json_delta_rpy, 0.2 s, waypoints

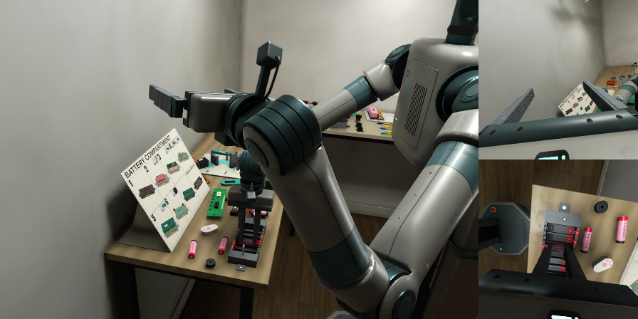R 534 63 885, 0 0 -100, 99 -13 0, 30. L 640 348 1399, 56 -83 -7, -83 -55 -13, 128. Camera 519 934 1556, 6 -90 -42, -100 -8 4

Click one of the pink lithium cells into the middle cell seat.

{"right": {"position": {"x": 0.1, "y": -1.1, "z": -7.9}, "rotation": {"roll": -0.1, "pitch": -0.1, "yaw": 0.0}}, "left": {"position": {"x": 1.2, "y": -0.3, "z": -0.4}}}
